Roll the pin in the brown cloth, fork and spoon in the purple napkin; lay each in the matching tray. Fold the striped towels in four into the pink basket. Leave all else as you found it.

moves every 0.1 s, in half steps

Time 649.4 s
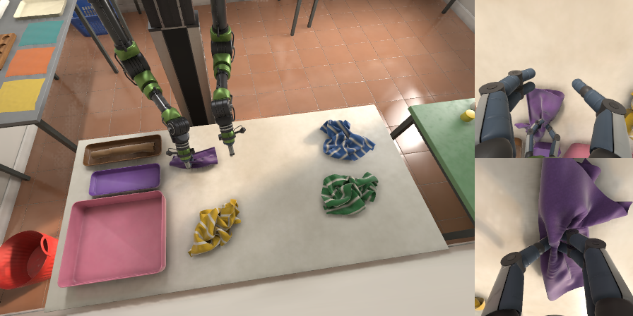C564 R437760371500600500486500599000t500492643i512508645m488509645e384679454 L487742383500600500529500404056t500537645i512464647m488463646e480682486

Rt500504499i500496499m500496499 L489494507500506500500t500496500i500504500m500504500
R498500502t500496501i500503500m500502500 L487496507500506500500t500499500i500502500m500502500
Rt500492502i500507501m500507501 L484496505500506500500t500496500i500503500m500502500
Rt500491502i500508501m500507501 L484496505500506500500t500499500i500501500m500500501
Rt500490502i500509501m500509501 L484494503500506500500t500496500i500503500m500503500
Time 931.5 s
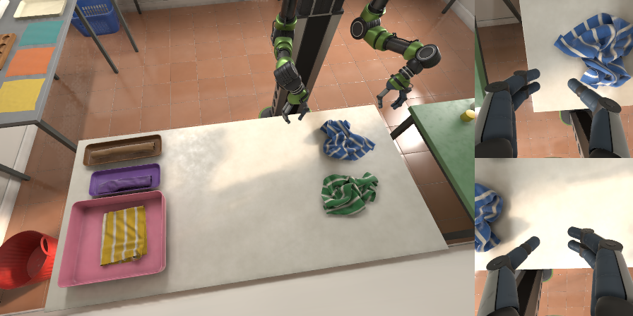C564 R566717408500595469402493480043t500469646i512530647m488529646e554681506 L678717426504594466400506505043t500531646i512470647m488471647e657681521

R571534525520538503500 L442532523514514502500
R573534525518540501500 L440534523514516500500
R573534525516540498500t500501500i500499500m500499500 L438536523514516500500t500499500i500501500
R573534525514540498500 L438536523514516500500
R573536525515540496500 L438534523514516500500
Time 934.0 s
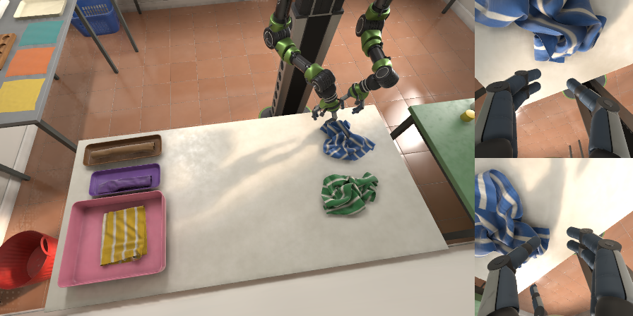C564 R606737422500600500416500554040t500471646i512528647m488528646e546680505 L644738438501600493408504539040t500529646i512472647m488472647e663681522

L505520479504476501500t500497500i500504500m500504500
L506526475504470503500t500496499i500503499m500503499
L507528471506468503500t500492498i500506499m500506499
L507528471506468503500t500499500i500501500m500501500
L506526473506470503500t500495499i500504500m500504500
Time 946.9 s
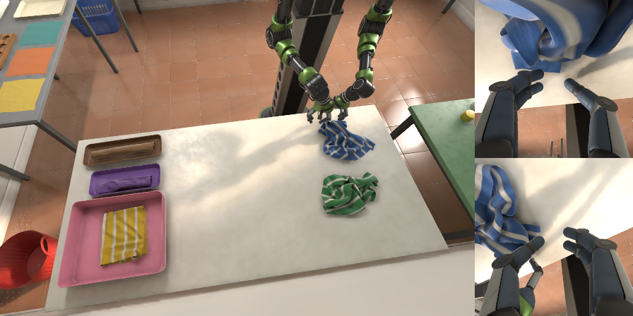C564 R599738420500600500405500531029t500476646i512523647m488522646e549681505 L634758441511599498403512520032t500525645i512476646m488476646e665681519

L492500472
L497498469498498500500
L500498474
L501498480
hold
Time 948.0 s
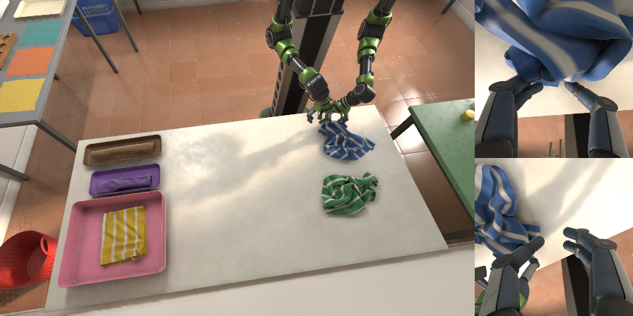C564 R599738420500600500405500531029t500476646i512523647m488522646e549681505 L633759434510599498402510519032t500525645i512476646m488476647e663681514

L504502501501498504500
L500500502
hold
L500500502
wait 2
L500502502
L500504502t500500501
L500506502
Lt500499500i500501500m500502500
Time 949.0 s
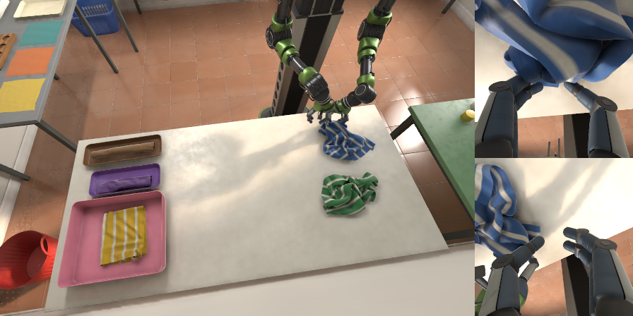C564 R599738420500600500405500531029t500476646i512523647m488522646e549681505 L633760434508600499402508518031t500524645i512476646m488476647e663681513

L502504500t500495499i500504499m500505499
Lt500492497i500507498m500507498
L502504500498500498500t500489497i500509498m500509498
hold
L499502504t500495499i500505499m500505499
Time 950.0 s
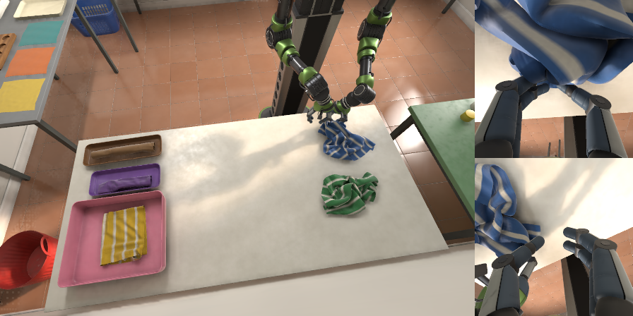C564 R599738420500600500405500531029t500476646i512523647m488522646e549681505 L634760434510599498402510518010t500513643i512486645m488486645e663681513

L502506502500500498500i500496502
L500506502t500504502i500497501m500500501
L500506502t500500501i500501500m500504499
L500506502500500498500t500497499i500504499m500507497
L500504502t500496499i500505499
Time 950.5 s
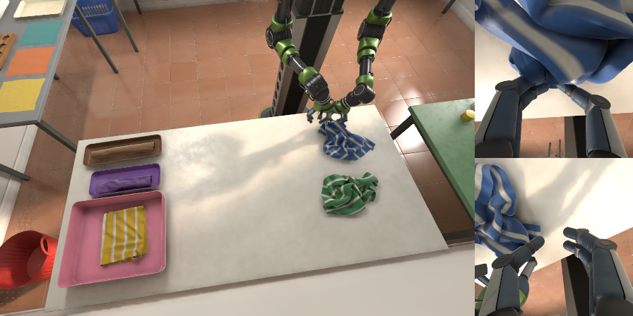C564 R599738420500600500405500531029t500476646i512523647m488522646e549681505 L634760434511599498402511518010t500512643i512485645m488486646e663681513

Lt500493497i500507498m500507497
L502504502500500498500t500494498m500505499
Lt500493497i500507498m500506498
L499502504500500498500m500504499
L499504504500500498500t500495498i500506499m500504499
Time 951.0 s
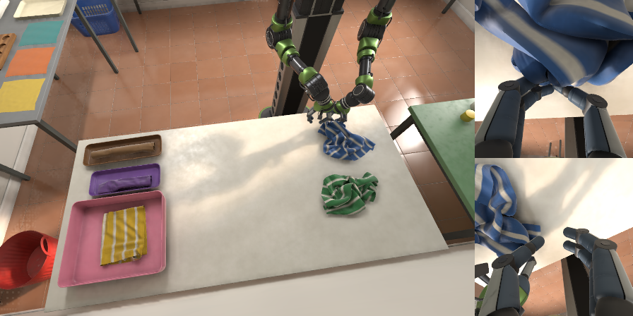C564 R599738420500600500405500531029t500476646i512523647m488522646e549681505 L634761434512599498402512518000t500506641i512490643m488494643e663681513

Lt500496499m500502500
L500504502500500498500t500495499i500506499m500503500
L500504502501500496500
Lt500494498i500507498m500504499
L500504502501502496500i500508498
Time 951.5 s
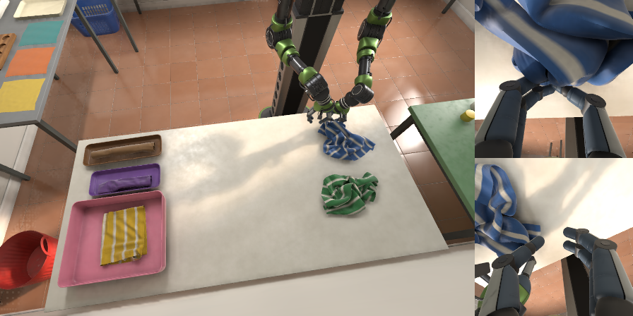C564 R599738420500600500405500531029t500476646i512523647m488522646e549681505 L634761434514599498403515518000t500505641i512491644m488496643e663681513

Lt500494497
L500504502499500496500t500493497m500504498
Li500508498
L499504504499500496500
L500504502501500496500
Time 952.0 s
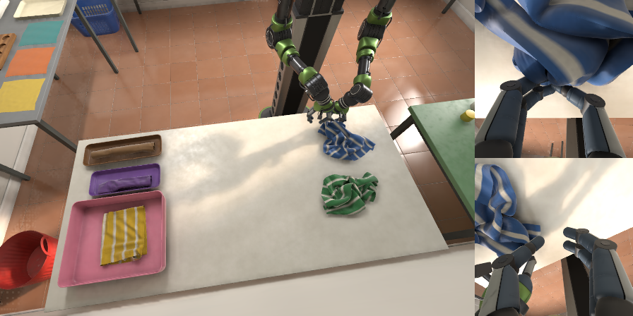C564 R599738420500600500405500531029t500476646i512523647m488522646e549681505 L634761434517598497403517518000t500504641i512491644m488496643e663681513

L500504502501500494500
Li500508498
hold
L499506504m500505498
L499506504500500500500
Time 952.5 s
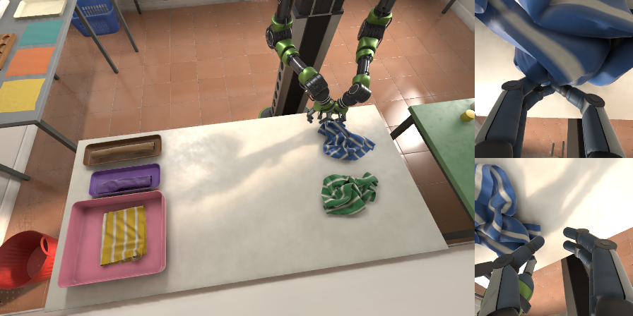C564 R599738420500600500405500531029t500476646i512523647m488522646e549681505 L634761434520598497404520518000t500504641i512492644m488496643e663681513

Li500508497
hold
hold
L499502506502500502500
L501500508503500507500
L504496515504500511500
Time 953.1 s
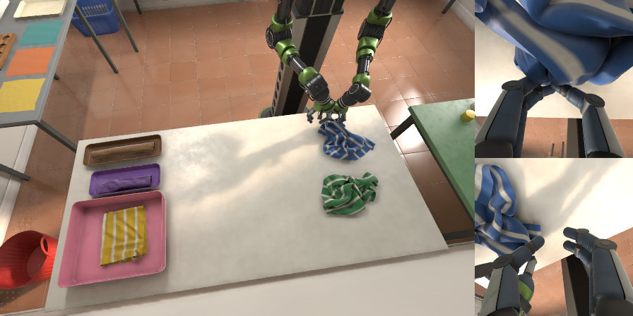C564 R599738420500600500405500531029t500476646i512523647m488522646e549681505 L634761434520598496404520518000t500504641i512493644m488496643e664681513

L505492519504500515500
L507488519504500515500t500494498
L507486519502500514500
L509486520502502512500t500494497
L509486518502502510500t500505504i500497503m500497503
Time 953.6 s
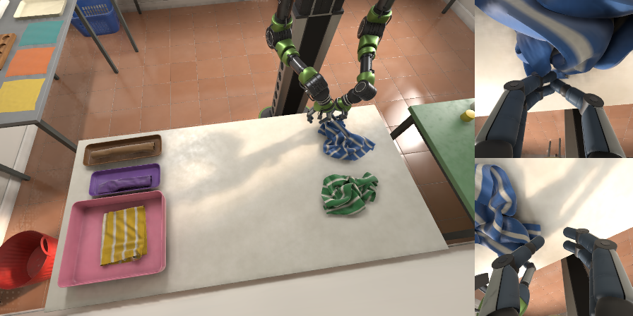C564 R599737420500600500405500531029t500476646i512523647m488522646e549681505 L635758438509600499402509518000t500503641i512496644m488496643e664681517

L508490513t500503504i500499503m500499503
hold
Lt500498502i500503501m500503501
L500498502t500498499i500502499m500502499
Lt500492496i500507497m500507497
Lt500493496m500506497
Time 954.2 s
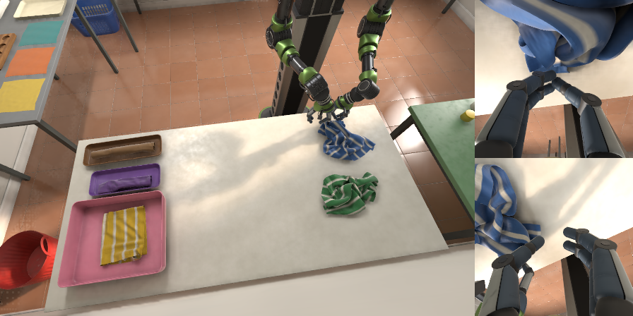C564 R599738420500600500405500531029t500476646i512523647m488522646e549681505 L636757439506600500402506519000t500504644i512496646m488496646e664681519

Lt500495498i500504499m500505499
L500500502498498498500t500498500i500502500m500502500
L494504501498492490500t500501500i500499500m500499500
L488506500497484479500t500504500i500496500m500496500
L484506500495482477500t500507500i500494500m500494500
L486506498495486481500m500494500
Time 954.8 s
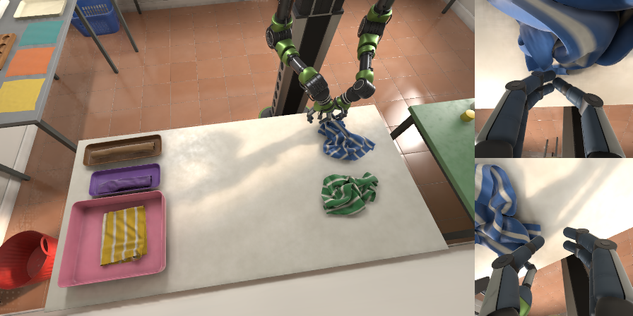C564 R599738420500600500405500531029t500476646i512523647m488522646e549681505 L635758439515599499402515512000t500508645i512493646m488494646e665681519

L491504493
L494502487
L497500481
L499500480
L498504484
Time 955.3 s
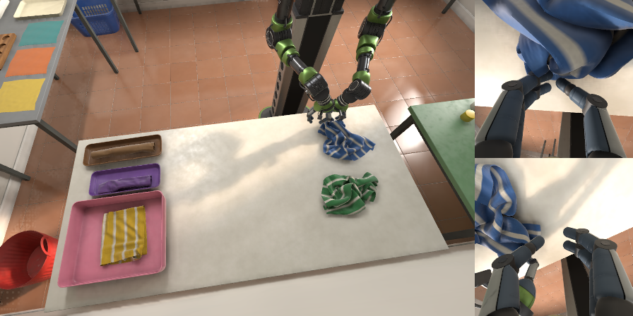C564 R599738420500600500405500531029t500476646i512523647m488522646e549681505 L633759436520598498402520509005t500512645i512490647m488489646e664681516

L500506490
hold
L500502500
hold
Lt500500501
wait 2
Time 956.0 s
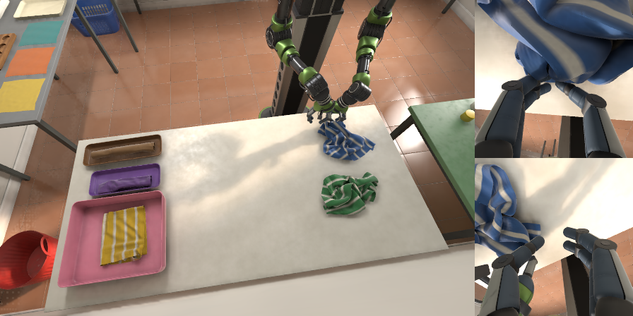C564 R599738420500600500405500531029t500476646i512523647m488522646e549681505 L633759434520598498402520509004t500511645i512490647m488489646e664681514

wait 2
Lt500502500
Li500499500
L502502502500498502500t500504500i500498500m500498500
L504502501499498504500i500499500m500499500
L506500501501500506500t500507501i500497500m500497500
L506500501501500506500t500506501i500498500m500499500
L506500501501500506500t500509501i500496500m500496500
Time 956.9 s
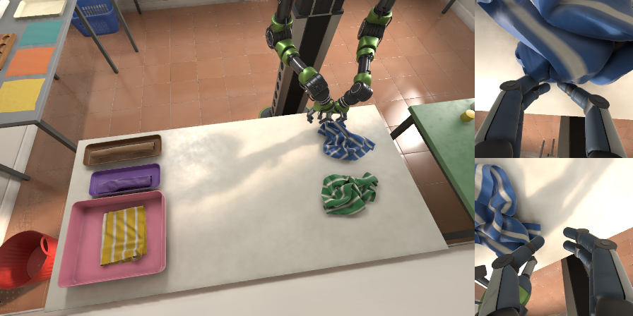C564 R599738420500600500405500531029t500476646i512523647m488522646e549681505 L634759434517599499402517509010t500514645i512487646m488487646e664681514

L506502501501500506500t500506501i500498500m500498500
L506502503499500506500t500509501i500496500m500495500
L506502503499500506500t500507501m500497500
L506500503t500509501i500495500m500496500
L506500503501500504500i500497500
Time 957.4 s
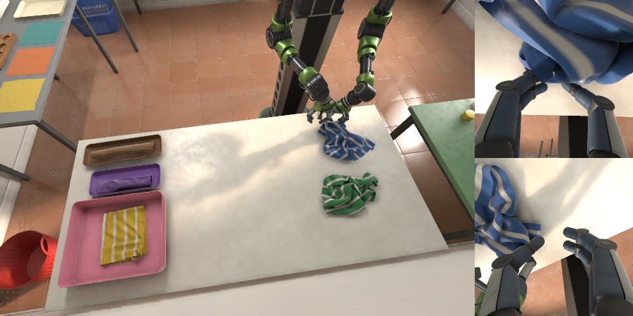C564 R599738420500600500405500531029t500476646i512523647m488522646e549681505 L635759434512599499401512508021t500521645i512483646m488483646e664681515

L506502501t500508501i500496500m500496500
L506502501i500497500
L506502501500500502500t500507501i500496500m500496500
L506502503500500502500m500497500
L506502503500500502500t500507501i500496500m500496500
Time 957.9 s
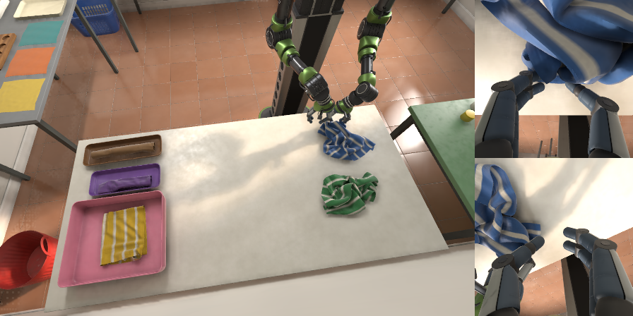C564 R599738420500600500405500531029t500476646i512523647m488522646e549681505 L636759434510599499401510508032t500527645i512478647m488478647e664681515

L504500501500500502500
L504502501t500506500i500496500m500496500
L506502501500500502500
Lt500505500i500496500m500496500
L506500503
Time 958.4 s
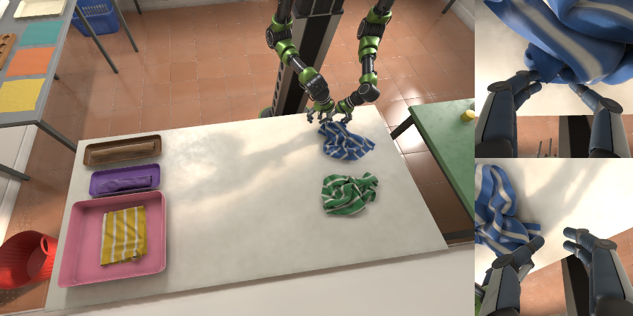C564 R599738420500600500405500531029t500476646i512523647m488522646e549681505 L637759434508600499401508508042t500533645i512474647m488473647e663681516

L504500503t500502500
L502500502500500500500i500501500m500501500
Lt500494499i500505499m500505499
Lt500488498i500509498m500509498
Lt500484496i500511497m500512497
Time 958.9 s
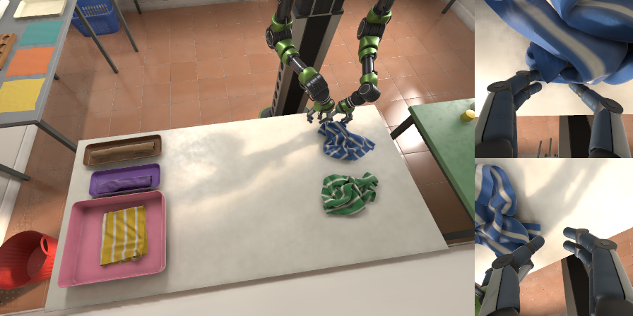C564 R599738420500600500405500531029t500476646i512523647m488522646e549681505 L638759434508600499401508508037t500530645i512476646m488475646e663681516

Lt500489497i500509498m500509498
Lt500496500i500504500m500504500
hold
L500498500500500502500t500503502i500499501m500499501
L502500500501502506500i500499501m500499501
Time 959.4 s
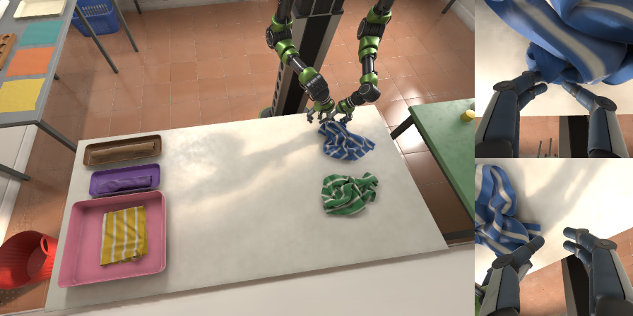C564 R599738420500600500405500531029t500476646i512523647m488522646e549681505 L638759434507600499401508508022t500521644i512483645m488483645e663681516

L502502500500502510500t500502501i500499501
Lt500502501m500499501
L500500502499500506500
hold
hold
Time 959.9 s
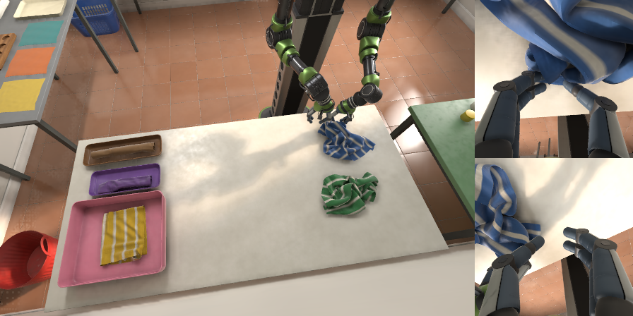C564 R599738420500600500405500531029t500476646i512523647m488522646e549681505 L638760434503600499400503509025t500523645i512482646m488481646e663681516

Lt500501500
hold
L502500502
L502502502i500499501
L500506502
L500506502
L500508502t500501501m500499501
L502506502500500498500t500503501i500496500m500496501
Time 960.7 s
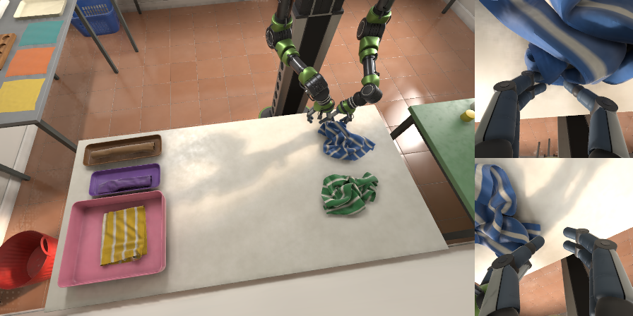C564 R599738420500600500405500531029t500476646i512523647m488522646e549681505 L638760434502600499400502509026t500524644i512481647m488481646e663681515

L502504502t500504501i500494500m500493500
Li500493500m500493500
Lt500503501m500496500
hold
Li500500501m500501500
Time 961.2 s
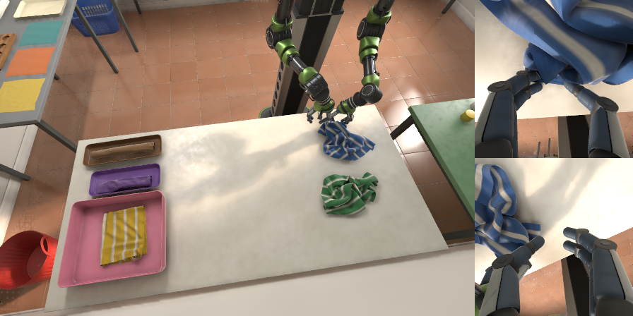C564 R599738420500600500405500531029t500476646i512523647m488522646e549681505 L638760434503600499400503509033t500525645i512475647m488475647e663681515

L500504502500500498500t500502502i500501500
Lt500500501i500502500m500502500
Lt500494499i500506499m500506499
Lt500489497i500510498m500510498
Lt500489497
L500502502500500498500t500492498i500507498m500507498
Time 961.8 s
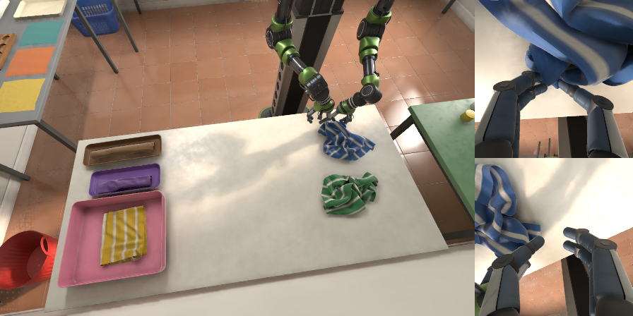C564 R599738420500600500405500531029t500476646i512523647m488522646e549681505 L638760434503600500400503509014t500515643i512483645m488484645e663681515

L499502504t500498500i500503499m500503499
L499502504i500501500m500501500
Lt500504502i500498501m500498501
L500504502500500498500t500506503i500496502m500496502
Lt500507503i500496502m500495502
Lt500507503m500497501
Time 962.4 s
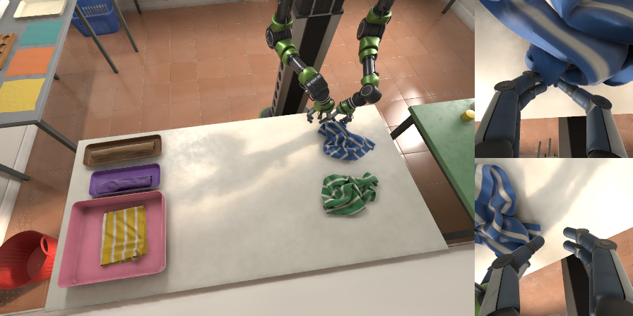C564 R599738420500600500405500531029t500476646i512523647m488522646e549681505 L638760434504600500401504509015t500515643i512483646m488482646e663681515

L499504504t500508503
Lt500505502i500499501m500501500
L499506504500500498500t500506503
Lt500502501i500501500
L499504504t500496500i500505499m500505499
L499504504500500498500t500491497i500509497m500509497
Lt500489495i500511496m500510496
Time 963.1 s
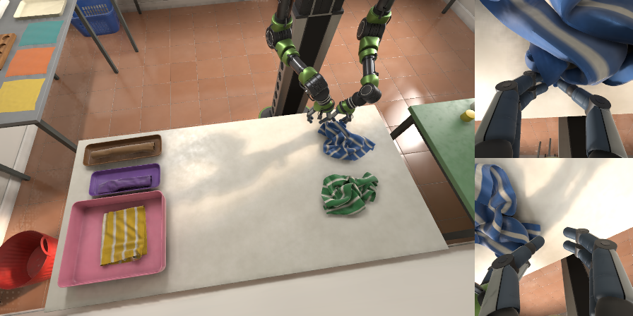C564 R599738420500600500405500531029t500476646i512523647m488522646e549681505 L638760434505600499401505509010t500512643i512485646m488486645e663681515

Lt500490496i500510497m500509497
L500502502500500498500t500495499i500505499m500504499
L500502502
Lt500500501i500502500m500500501
L500504502498500498500
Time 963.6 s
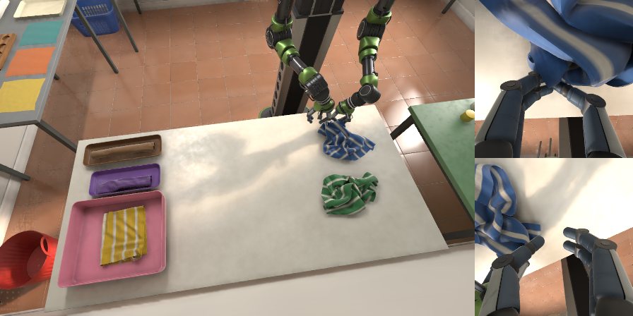C564 R599738420500600500405500531029t500476646i512523647m488522646e549681505 L638761434506600500401506509000t500505641i512492644m488493643e663681515

Lt500502501i500501500m500500501
L500504502500500498500t500501501i500502500
L500504502500500498500
Lt500497500i500505499m500503499
L500504502500500498500t500496499m500504499
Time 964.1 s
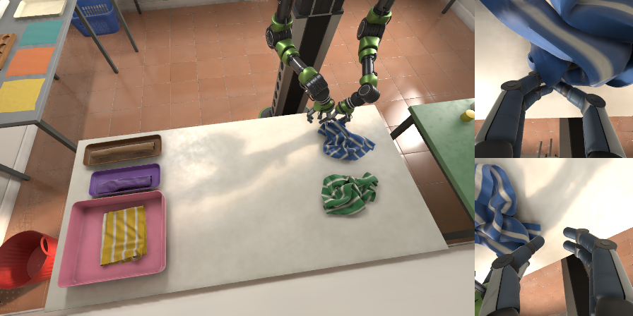C564 R599738420500600500405500531029t500476646i512523647m488522646e549681505 L638761434508600499401508509000t500505641i512492644m488493644e663681515

L500506502501500496500t500494498i500507498m500506498
L502504502
L502504502501500496500t500493497i500508497m500505498
L502504502501500496500i500509497
hold
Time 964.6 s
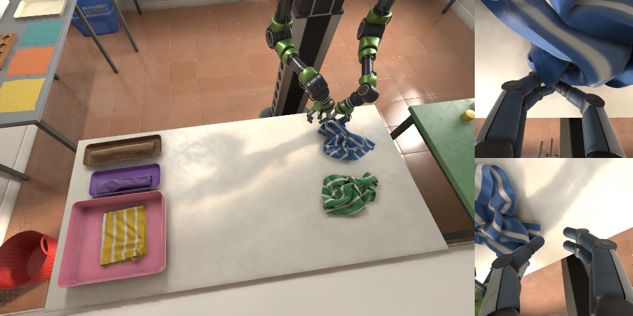C564 R599738420500600500405500531029t500476646i512523647m488522646e549681505 L638761434510600499401510509000t500504641i512492645m488496644e663681515

L500504502499500496500
hold
Lm500505498
L502504502500500498500
Lt500493497
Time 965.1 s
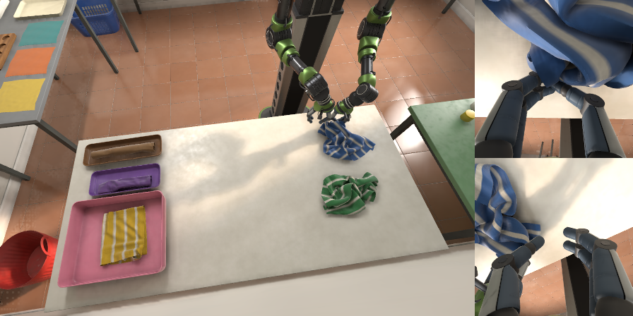C564 R599738420500600500405500531029t500476646i512523647m488522646e549681505 L638761434512599498401512509000t500504641i512492645m488496643e664681515

hold
hold
L502498502500500502500
L502496502
L501492504501500504500
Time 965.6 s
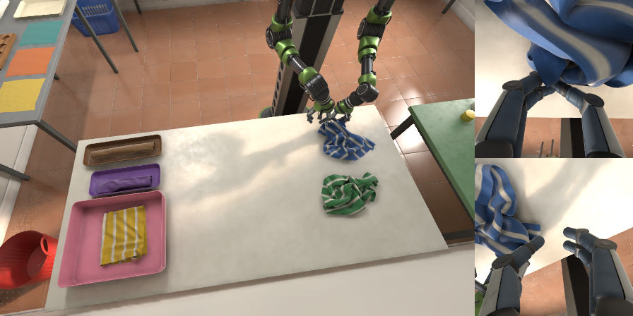C564 R599738420500600500405500531029t500476646i512523647m488522646e549681505 L638760434511599498401511509000t500503641i512493645m488496644e664681516

L501486504501500506500t500493497i500509497
L501480506501500508500
L501476506501500508500t500493497m500505498
L501474508501500508500m500506498
L503476509501500508500t500493497i500507497
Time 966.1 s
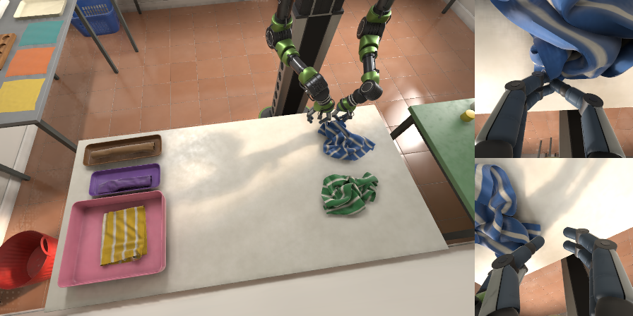C564 R599738420500600500405500531029t500476646i512523647m488522646e549681505 L638756435506600499401506509000t500502641i512496644m488496644e664681517

L504476511501500506500
L504478513501500506500
L504478513501500506500t500492497i500507497m500507497
L506480513
hold
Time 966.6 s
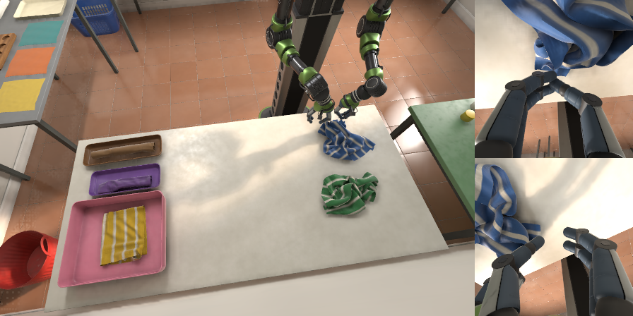C564 R599738420500600500405500531029t500476646i512523647m488522646e549681505 L639752437501600500400501509000t500502642i512496645m488496644e664681520

Lt500492496i500508497m500508497
hold
Lt500493497i500507497m500507497
L500498500t500499500i500503499m500502499
L500498498500498500500t500504502i500499501m500499501
L503496492500496500500t500505502i500497501m500497501
L506494489500494500500t500505502i500497501m500497501
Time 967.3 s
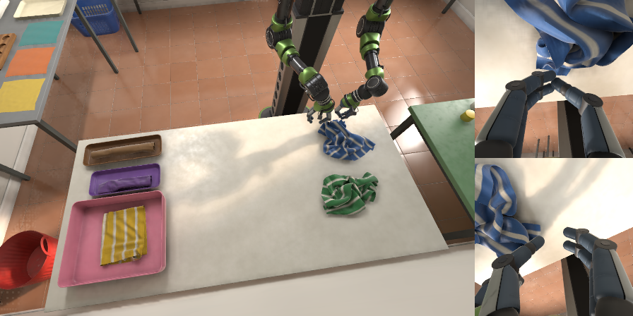C564 R599738420500600500405500531029t500476646i512523647m488522646e549681505 L639751437501600500400501508000t500504644i512495646m488494646e663681520

L506492485500494500500t500510502i500492501m500492501
L506490485500494502500t500505502i500497501m500497501
L507490483500494502500t500510501i500490500m500491501
L506490485500492502500t500502500i500498500m500498500
L506492485500492500500t500509500i500491500m500491500
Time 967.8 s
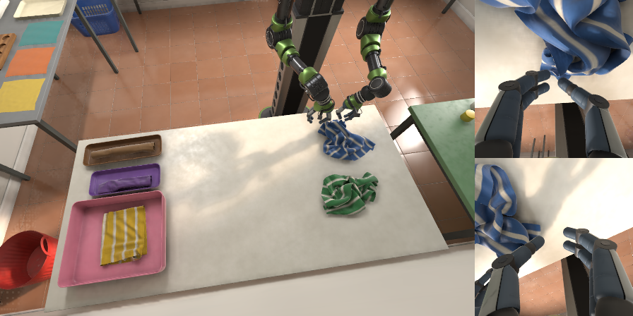C564 R599738420500600500405500531029t500476646i512523647m488522646e549681505 L641749433500600500400500503012t500515646i512486647m488486647e663681518

L506492485500492500500t500501500i500499500m500499500
L507490483498492500500t500509500i500491500m500491500
L507490483498492500500t500501500i500499500m500499500
L506492487t500507500i500493500m500493500
L504494490500496500500
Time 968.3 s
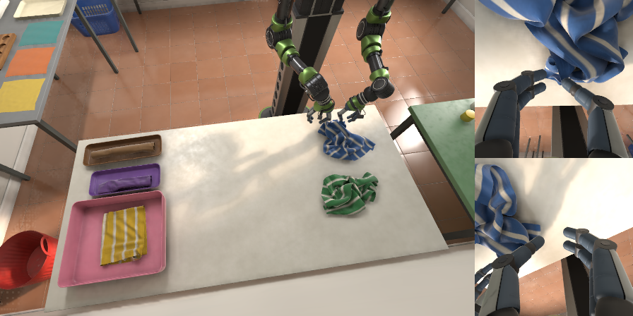C564 R599738420500600500405500531029t500476646i512523647m488522646e549681505 L642748429500600500400500498026t500522646i512479647m488480647e663681516

hold
L500498498
hold
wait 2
L494502501t500499500i500501500m500501500
L486506498
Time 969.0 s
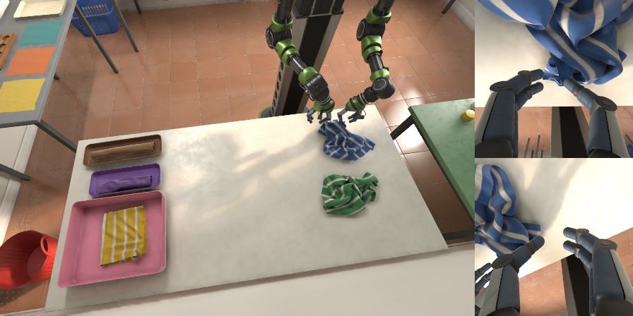C564 R599738420500600500405500531029t500476646i512523647m488522646e549681505 L642748428500600500400500497031t500525646i512476647m488477647e663681515

L480510497t500495499i500504499m500504499
L481512495t500499500i500501500m500501500
L486514498t500499500i500501500
L492518501t500501500
L498522502
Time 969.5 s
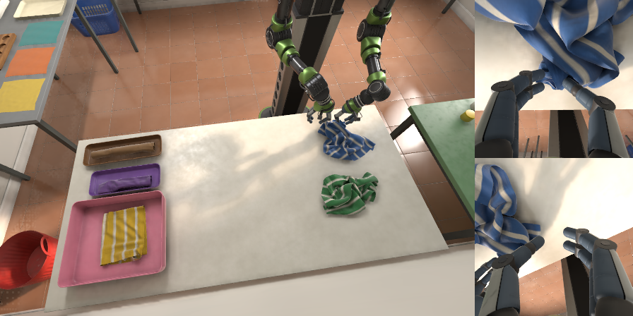C564 R599738420500600500405500531029t500476646i512523647m488522646e549681505 L639751428500600500400500497028t500523646i512478647m488478647e663681513

L500522502
L500516502
hold
hold
hold
Lt500495499i500504499m500504499
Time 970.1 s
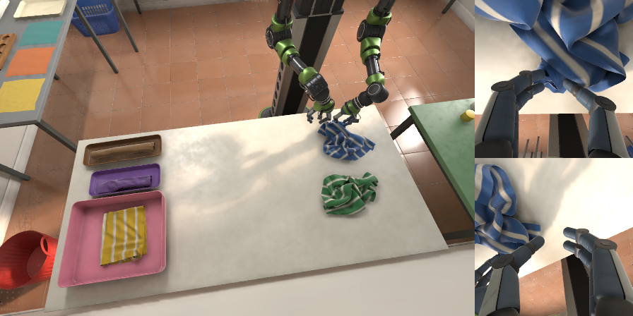C564 R599738420500600500405500531029t500476646i512523647m488522646e549681505 L639753428500600500400500497028t500523645i512478647m488478647e663681513

Lt500490497i500508498m500508498
Lt500487496i500511497m500511497
Lt500489496i500509497m500509497
L498498500t500492497i500507498m500507498
Lt500495499i500505499m500505499
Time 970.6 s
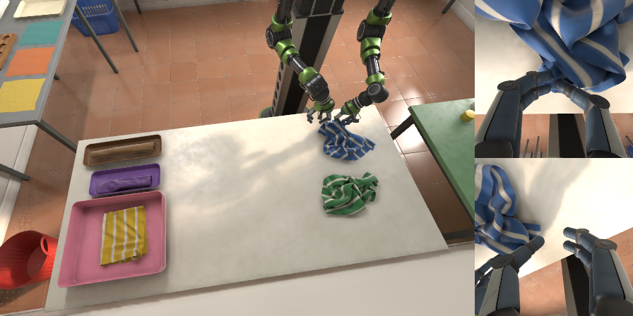C564 R599738420500600500405500531029t500476646i512523647m488522646e549681505 L639753428500600500400500497002t500509641i512490643m488490643e663681513

L496498501
L496500501t500498500i500503500m500503500
Lt500497500i500503500m500503500
Li500504500m500503500
Lt500496499i500504499m500503499
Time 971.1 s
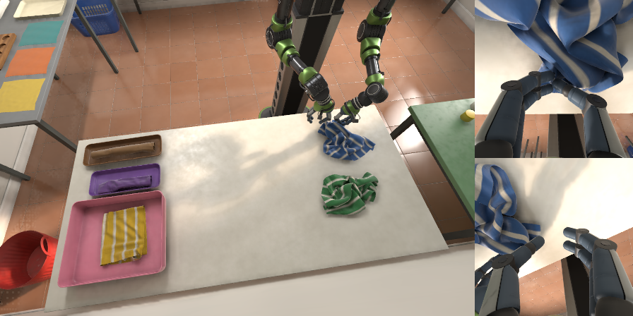C564 R599738420500600500405500531029t500476646i512523647m488522646e549681505 L638753428500600500400500497000t500506641i512492644m488493644e663681513

Lt500496499i500505499m500504499
L498498502t500496499
hold
Lt500495498i500506498m500503499
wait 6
L500488502500498500500
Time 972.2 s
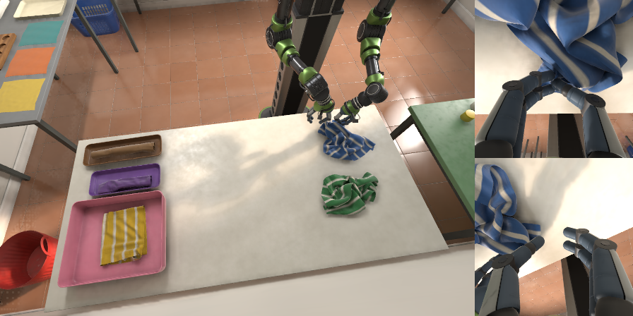C564 R599738420500600500405500531029t500476646i512523647m488522646e549681505 L638753427500600500400500497000t500505642i512492645m488495643e663681513

L502476502
L504460501498498500500
L507446497496500499500
L507434495494500499500
L507430493490500500500
